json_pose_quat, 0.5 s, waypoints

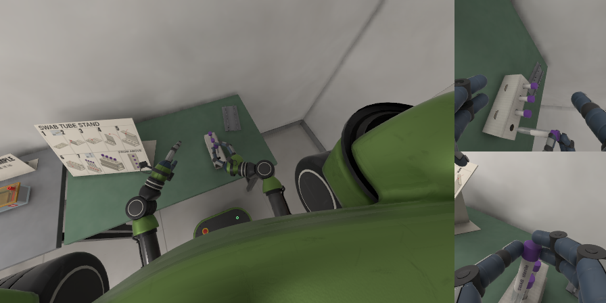R 419 -101 206, 94 34 -5, 33 -87 36, 11, tips 0 -15 145, 12 10 145, -12 16 147. L 442 75 226, 75 -48 -45, 17 -52 84, 93, tips 0 56 146, 12 -55 146, -12 -54 147. Base. Camera 89 -23 832, 42 -16 -89, -36 -93 0
{"right": {"position": [0.419, -0.101, 0.206], "rotation": [0.010, 0.679, 0.254, 0.688], "gripper": 0.011, "thumb": [0.000, -0.015, 0.145], "index": [0.012, 0.010, 0.145], "middle": [-0.012, 0.016, 0.147]}, "left": {"position": [0.442, 0.075, 0.226], "rotation": [0.407, 0.807, 0.272, 0.330], "gripper": 0.093, "thumb": [0.000, 0.056, 0.146], "index": [0.012, -0.055, 0.146], "middle": [-0.012, -0.054, 0.147]}, "base": [0.000, 0.000, 0.000]}

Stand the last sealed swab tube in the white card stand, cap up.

{"right": {"position": [0.415, -0.107, 0.181], "rotation": [0.003, 0.661, 0.240, 0.711], "index": [0.012, 0.014, 0.146], "middle": [-0.012, 0.013, 0.146]}, "left": {"rotation": [0.407, 0.807, 0.272, 0.329]}}
